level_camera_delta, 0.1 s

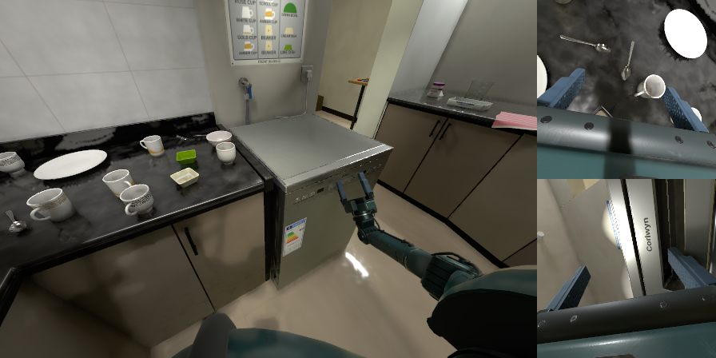R 316 425 555, -25 -63 73, -30 77 56, 110. L -549 182 207, -56 72 40, 44 -15 89, 110. Base. Head -14 37. Camera 1225, 0 60 80, 100 0 0

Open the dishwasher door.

R494488511500499500500 L500500500 B500500500 E501500
